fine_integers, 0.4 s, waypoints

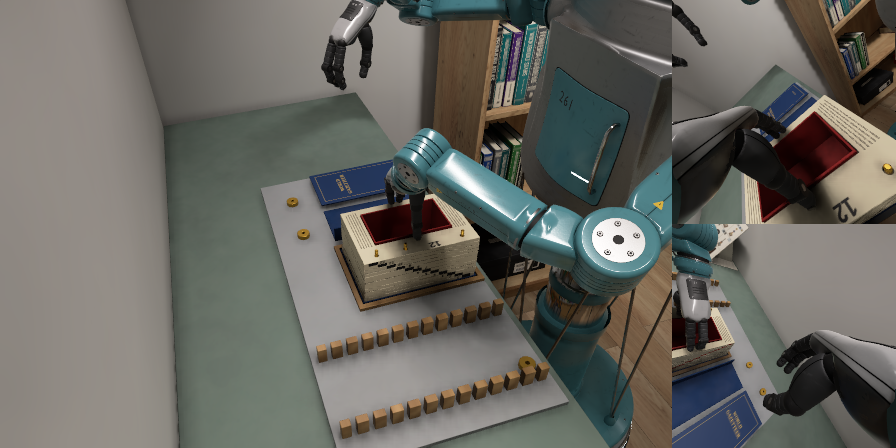R 479 -241 312, 0 0 -100, 91 41 0, 45, tips 15 17 124, 24 77 126, 6 77 126. L 449 -18 126, -3 -2 -100, 1 100 -2, 96, tips 15 9 124, 24 -102 126, 7 -102 125. Base. Camera 756 698 748, -18 -75 -64, -96 28 -5
47871,-24075,31202,-17020,-26404,-18,4499,1520,1682,12425,2395,7704,12551,634,7657,12567,44924,-1791,12615,-120,-31123,243,9578,1530,870,12413,2354,-10192,12558,674,-10224,12546,0,0,0

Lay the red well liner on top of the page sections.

47870,-24074,31204,-17020,-26404,-19,4493,1521,1661,12425,2417,7682,12549,630,7664,12563,44836,-1779,13757,-121,-31297,107,7215,1540,-474,12445,2348,-9051,12590,673,-8934,12545,1,-3,0
